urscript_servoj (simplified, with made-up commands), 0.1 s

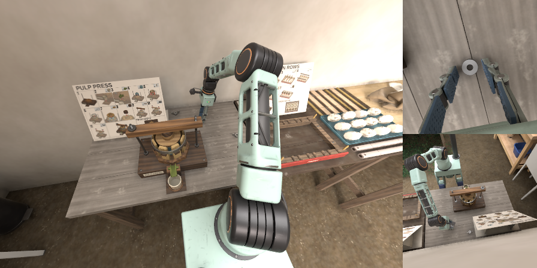R joints 19 57 25 74 -13 54 -87, 636 -5 32, 0 17 -99, 100 0 0, 48. Torso joints 338. Base. Camera -5 121 668, 62 -12 -78, -19 -98 0
servoj([0.3380, 0.9880, 0.4300, 1.2915, -0.2284, 0.9356, -1.5185])
rq_move(166)
set_torso([0.338])
set_base([0.000, 0.000, 0.0000])

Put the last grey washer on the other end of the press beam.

servoj([0.3363, 0.9973, 0.4273, 1.2921, -0.2308, 0.9252, -1.5185])
